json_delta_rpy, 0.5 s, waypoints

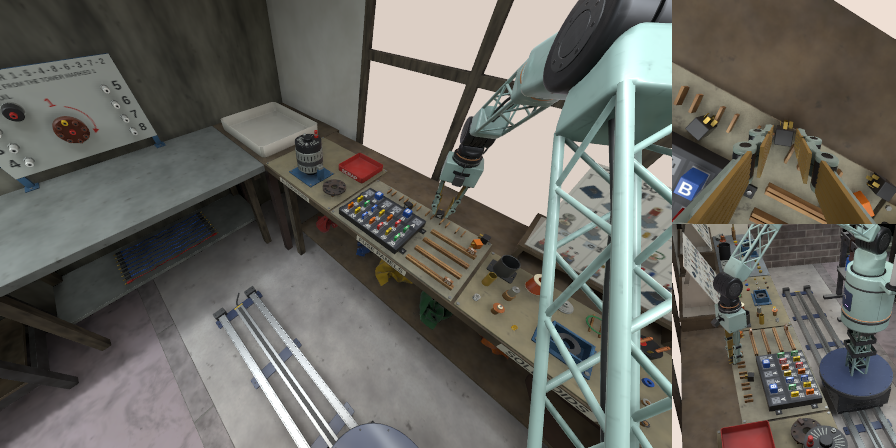R 838 451 27, 0 0 -100, 36 -93 0, 36. Base. Camera 35 266 711, 47 48 -74, 71 -70 0

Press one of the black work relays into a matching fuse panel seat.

{"arm": {"position": {"x": 0.0, "y": 0.1, "z": -1.1}, "rotation": {"roll": 0.1, "pitch": -0.1, "yaw": 0.0}, "grip": 0.00}, "base": {"forward": 0.1, "left": -1.0, "turn_left": 0.0}}
